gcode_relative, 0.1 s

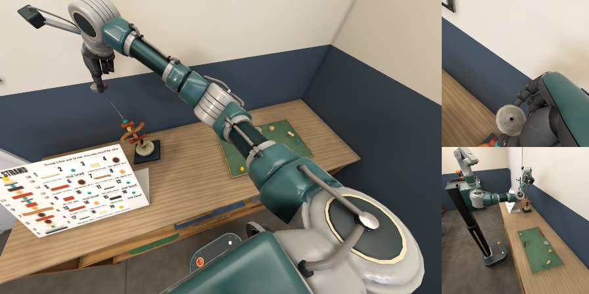R 701 114 411, -5 37 -93, 99 16 1, 30, tips 16 16 124, 15 77 125, 6 45 62, -10 43 56, -22 42 51. Base. Head -28 55. Camera 119 -35 687, 51 -27 -82, -46 -89 0

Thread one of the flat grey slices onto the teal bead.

G91 G1 X-0.1 Y-0.1 Z-2.7 A0.0 B0.0 C0.0 S14.3
